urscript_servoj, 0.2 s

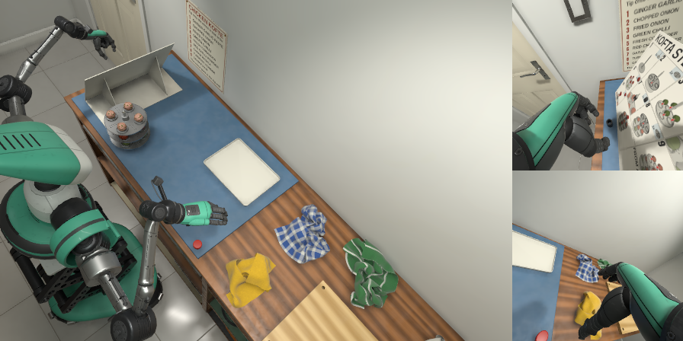R joints 106 98 -49 134 -101 98 -127, 378 -387 304, 21 -10 -97, 88 -41 24, 96, tips 15 -12 123, 21 106 124, 4 106 125, -13 107 122, -28 104 102. L joints 75 80 -39 72 88 -72 19, 552 562 198, 14 -33 -93, -92 -39 0, 28, tips 15 -17 125, 15 -77 125, 7 -44 74, -10 -40 66, -21 -39 60. Torso joints 205. Base. Camera 108 -733 1354, 42 31 -85, 74 -65 13
servoj([1.8572, 1.7175, -0.8558, 2.3364, -1.7700, 1.7064, -2.2149]) # right
rq_move(0) # right
set_thumb([0.015, -0.012, 0.123]) # right
set_index([0.021, 0.106, 0.124]) # right
set_middle([0.004, 0.106, 0.125]) # right
set_ring([-0.013, 0.107, 0.122]) # right
set_little([-0.028, 0.104, 0.102]) # right
servoj([1.3051, 1.3991, -0.6847, 1.2635, 1.5293, -1.2641, 0.3246]) # left
rq_move(180) # left
set_thumb([0.015, -0.017, 0.125]) # left
set_index([0.015, -0.077, 0.125]) # left
set_middle([0.007, -0.044, 0.074]) # left
set_ring([-0.010, -0.040, 0.066]) # left
set_little([-0.021, -0.039, 0.060]) # left
set_torso([0.205])
set_base([0.000, 0.000, 0.0000])

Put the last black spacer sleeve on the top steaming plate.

servoj([1.8568, 1.7170, -0.8561, 2.3364, -1.7709, 1.7066, -2.2148]) # right
servoj([1.1904, 1.3465, -0.7173, 1.2021, 1.5317, -1.0730, 0.3656]) # left
set_middle([0.007, -0.044, 0.073]) # left
set_base([0.000, 0.000, 0.0001])
